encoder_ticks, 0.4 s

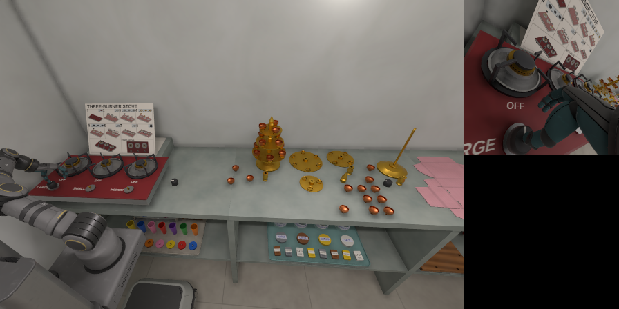R joints 89 -57 120 60 15 82 89, 375 409 980, -4 7 -100, 74 -67 -8, 49, tips 13 7 104, 18 69 105, 4 69 105. Torso joints 532. Base. Camera -296 -562 1678, 78 9 -61, 8 -100 -4
3057,1396,3410,2730,2217,2977,3060,49,13,7,104,18,69,105,4,69,105,532,0,0,2048

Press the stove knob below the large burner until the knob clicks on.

3056,1382,3413,2731,2218,2972,3066,46,13,10,105,18,69,105,4,69,105,531,0,0,2048
